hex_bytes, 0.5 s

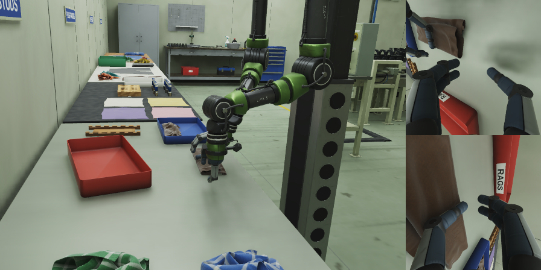R -7 453 1285, -82 55 -17, -54 -84 -12, 18, tips 0 -19 146, 12 17 147, -12 16 146. L 36 442 1088, -13 81 58, 17 59 -79, 50, tips 0 34 145, 12 -33 147, -12 -33 147. Base. Camera 1316, 1 29 96, 100 -4 0

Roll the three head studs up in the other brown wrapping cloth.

8008678A9800800800D6E8008207F68008008008008008008008008008008008009B3800800800800800800800800800800800800
